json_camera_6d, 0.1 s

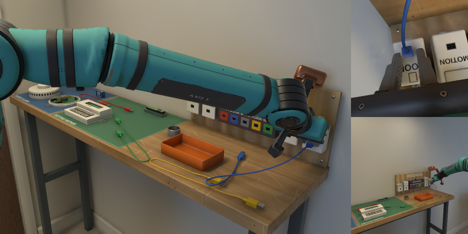R 343 59 863, 53 39 75, -74 -22 63, 23. Camera 447, 1 -93 -36
{"arm": {"position": [0.343, 0.059, 0.863], "rotation": [-0.416, 0.893, -0.171, -0.740, -0.223, 0.634], "gripper": 0.023}}

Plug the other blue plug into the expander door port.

{"arm": {"position": [0.337, 0.051, 0.855], "rotation": [-0.415, 0.893, -0.177, -0.743, -0.220, 0.632], "gripper": 0.023}}
